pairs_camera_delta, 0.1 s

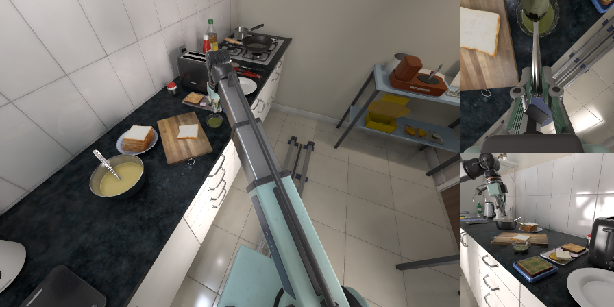R -59 -206 786, -8 45 89, 94 -27 21, 11. Base. Camera 669, 0 -62 -78

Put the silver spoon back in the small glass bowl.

position x=+0 y=+13 z=+16 rotation rx=+0.0 ry=+0.1 rz=+0.1 grip=-11
